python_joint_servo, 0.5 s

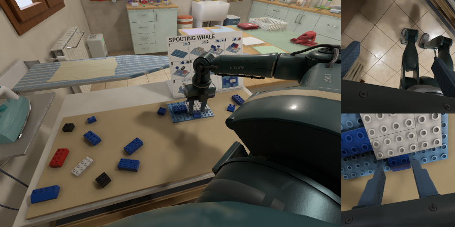R joints 88 91 -100 104 -93 78 -134, 358 -489 877, 1 0 -100, -53 -85 -1, 41. L joints -6 121 33 126 -51 91 -133, 301 282 1126, 0 0 -100, 0 -100 0, 110. Torso joints 377. Base. Head -45 43. Camera 88 -59 1311, 52 -52 -68, -71 -71 0
right.servo_j([1.528, 1.580, -1.741, 1.812, -1.624, 1.355, -2.341])
right.gripper.move(0.041)
left.servo_j([-0.107, 2.105, 0.583, 2.194, -0.884, 1.585, -2.323])
left.gripper.move(0.110)
torso.move(0.377)
base.move(0.000, 0.000, 0.000)
head.move(-0.787, 0.743)

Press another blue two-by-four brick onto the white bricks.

right.servo_j([1.556, 1.460, -1.737, 2.054, -1.657, 1.406, -1.870])
right.gripper.move(0.079)
left.servo_j([-0.110, 2.100, 0.574, 2.205, -0.895, 1.574, -2.320])
torso.move(0.382)
base.move(0.000, 0.000, 0.001)
